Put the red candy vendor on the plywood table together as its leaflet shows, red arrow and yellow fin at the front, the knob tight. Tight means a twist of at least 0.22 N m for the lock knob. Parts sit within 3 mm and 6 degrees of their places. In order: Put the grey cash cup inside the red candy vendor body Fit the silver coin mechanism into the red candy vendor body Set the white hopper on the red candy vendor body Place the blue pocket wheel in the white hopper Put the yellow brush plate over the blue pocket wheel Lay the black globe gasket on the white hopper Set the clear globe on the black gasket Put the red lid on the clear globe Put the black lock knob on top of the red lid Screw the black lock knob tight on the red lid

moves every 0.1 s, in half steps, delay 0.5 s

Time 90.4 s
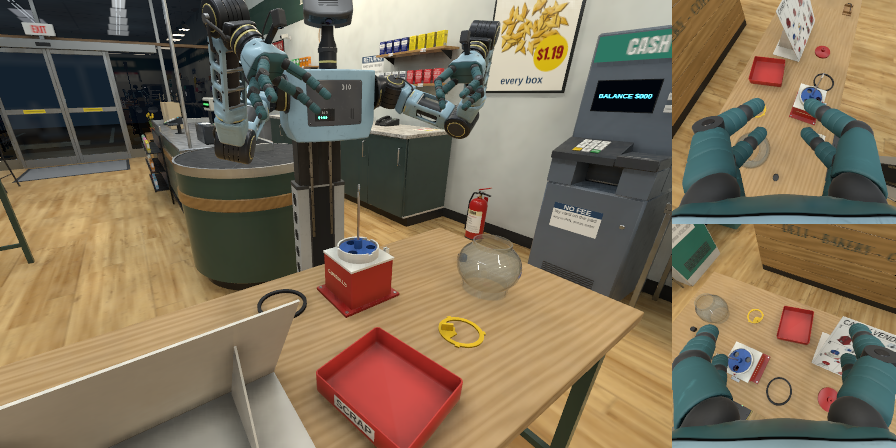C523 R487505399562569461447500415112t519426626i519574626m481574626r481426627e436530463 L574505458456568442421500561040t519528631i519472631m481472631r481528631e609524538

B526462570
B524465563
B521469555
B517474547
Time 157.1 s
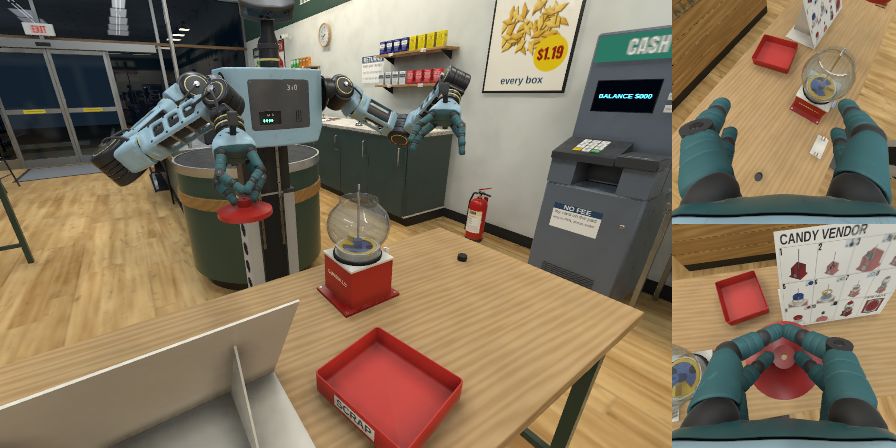C523 R459542399527575439409500459000t519493628i519504627m481519631r481481631e376536439 L567532464466569436411500546112t519564631i519436631m481436632r481564631e563534560

R579464557500458498500e544450477
R572482551500456498500e528466486
R562498543500456498500e519488496
R555512537502456498500e514504503
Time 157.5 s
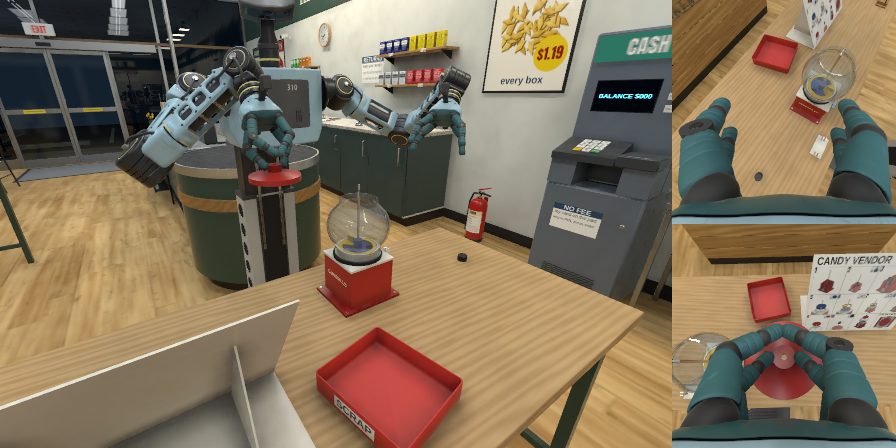C523 R474528409535575444415500447000t519493628i519504627m481519631r481481631e395534431 L568532464466569436411500546112t519564631i519436631m481436632r481564631e563534561

R550522534502456498500
R546526531500456498500
R546528531500456498500
R546528531500456498500
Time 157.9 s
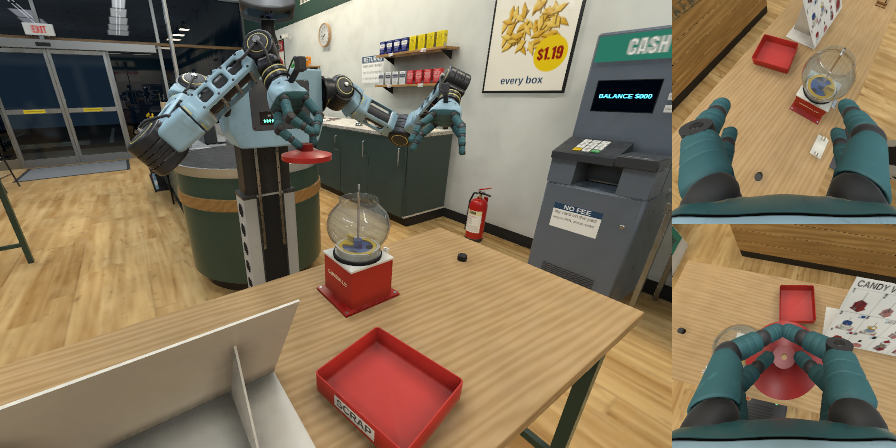C523 R491521421549574455434499425000t519493628i519504627m481519631r481481631e406526427 L568532464466569436411500546112t519564631i519436631m481436632r481564631e563534561

R546528531500456498500
R546528531500456498500
R544528531500456498500
R543532528500458498500
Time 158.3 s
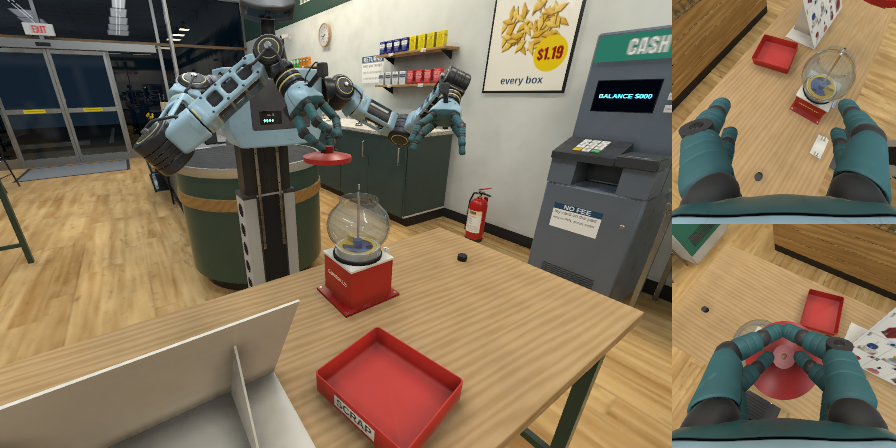C523 R500524426558575468453499412000t519493628i519504627m481519631r481481631e408527428 L568532464466569436411500546112t519564631i519436631m481436632r481564631e563534561

R539536525500462498500
R525540518502474498500
R510540509
R500530502
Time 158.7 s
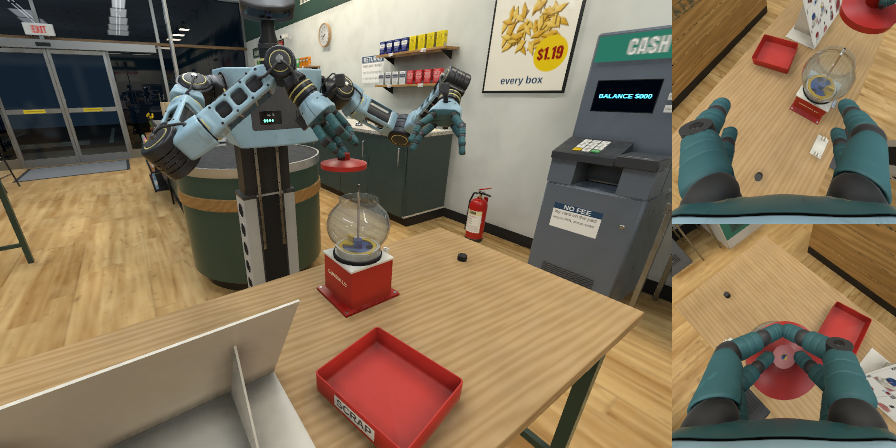C523 R510529432565575485479499402000t519493628i519504627m481519631r481481631e411530429 L568532464466569436411500546112t519564631i519436631m481436632r481564631e563534561

R496518499
hold
hold
hold
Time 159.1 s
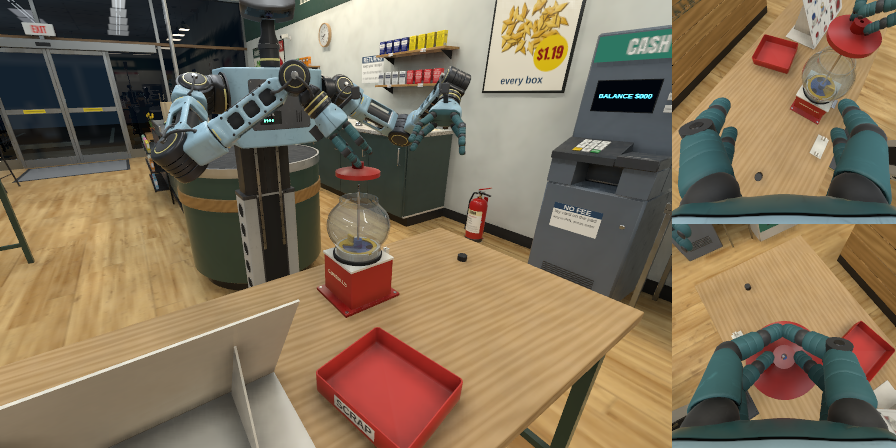C523 R518536438567575502503500400000t519493628i519504627m481519631r481481631e414533431 L568532464466569436411499546112t519564631i519436631m481436632r481564631e563534561

hold
hold
R494498501
hold
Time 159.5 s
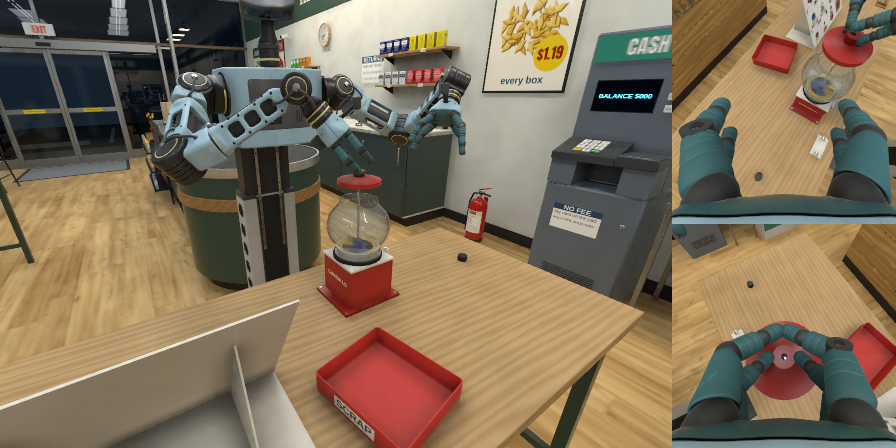C523 R518540438567574503504500400000t519493628i519504627m481519631r481481631e413534432 L568532464466569436411500546112t519564631i519436631m481436632r481564631e563534561

hold
hold
hold
hold
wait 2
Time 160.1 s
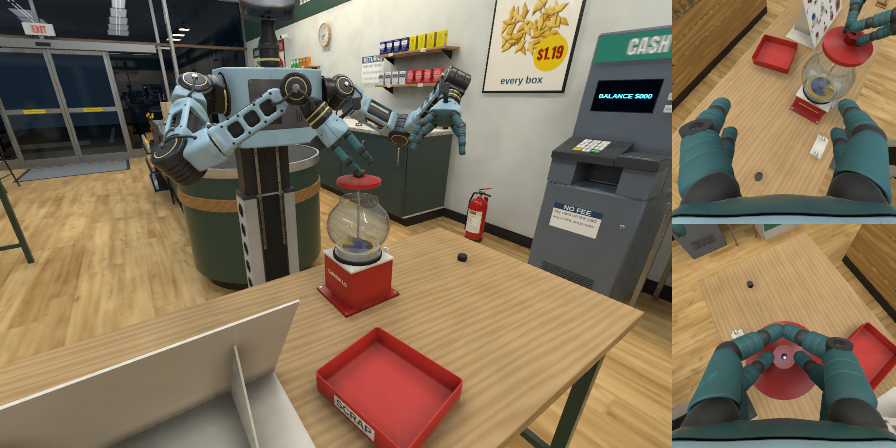C523 R517540437567574503504500400000t519493628i519504627m481519631r481481631e413535432 L568532464466569436411499546112t519564631i519436631m481436632r481564631e563534561

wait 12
R498504500
R500508500
R500510500
R498510502
R498510502
R496508501
R496508499
R496508501
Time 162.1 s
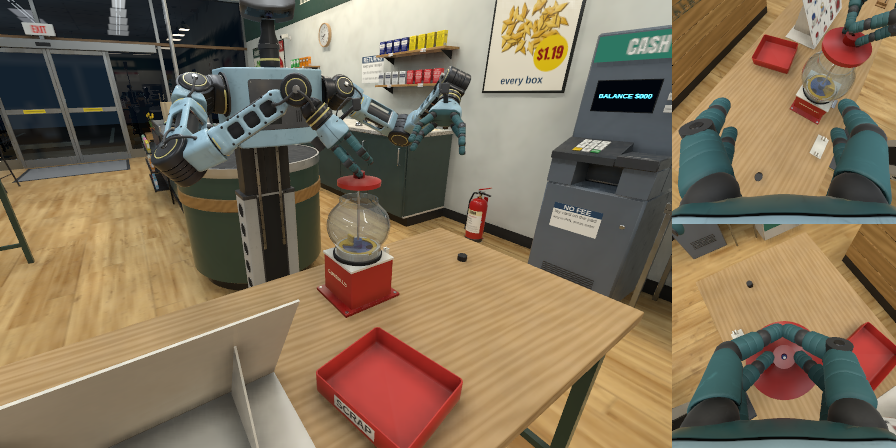C523 R518541437567574503504500400000t519493628i519504627m481519631r481481631e413535432 L568532464466569436411499546112t519564631i519436631m481436632r481564631e563534561

R498508502
hold
hold
hold
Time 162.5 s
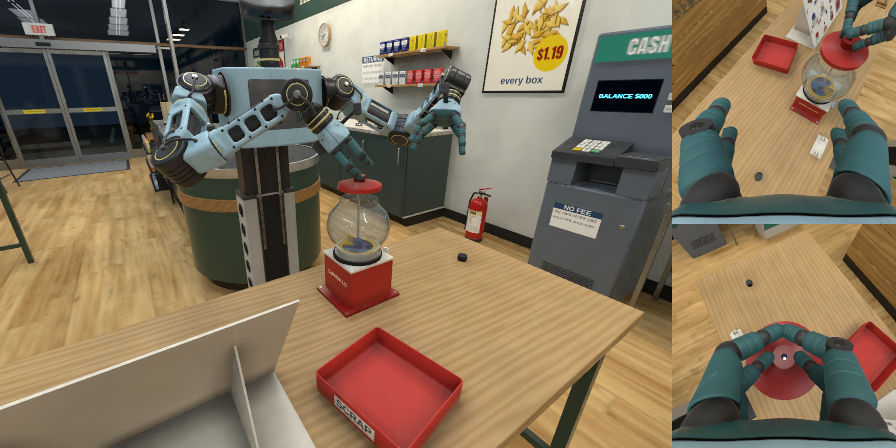C523 R518543437567574503504500400000t519493628i519504627m481519631r481481631e413536432 L568532464466569436411499546112t519564631i519436631m481436632r481564631e563534561

R498512502
R498524502
R498528502
R498520502
